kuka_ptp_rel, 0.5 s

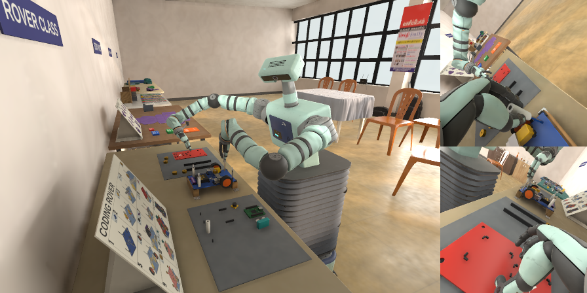R joints 101 70 -123 52 -49 106 43, 523 -411 36, -31 0 -95, -2 100 0, 39, tips 13 4 97, 13 74 97, 5 37 63. L joints 84 42 -56 115 106 -76 18, 428 -41 116, 0 -3 -100, -1 100 -3, 6, tips 12 -30 104, 21 -49 105, 5 -46 105. Torso joints 137. Base. Camera 793 930 560, -31 -88 -35, -94 34 -1

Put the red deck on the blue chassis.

R: GRIP(38.3)
L: PTP_REL {A1 -0.46, A2 0.15, A3 -0.03, A4 -0.01, A5 -0.21, A6 0.16, A7 -0.45}
L: GRIP(0.0)
